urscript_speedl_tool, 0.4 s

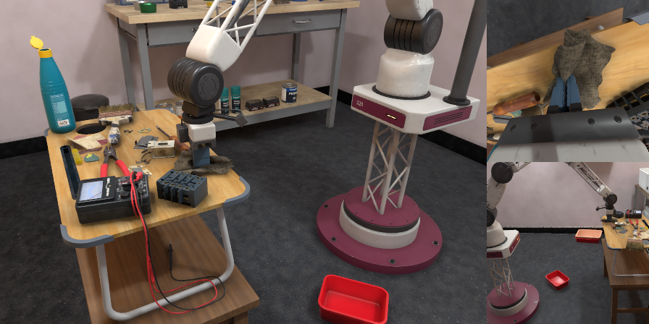R -102 424 803, 0 100 0, 36 0 -93, 4. Camera 1155, 0 47 88, 100 0 0

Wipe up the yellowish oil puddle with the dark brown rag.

speedl(in_tool([-0.050, 0.038, 0.001, 0.00, 0.00, 0.00]), a=5)
rq_move(255)
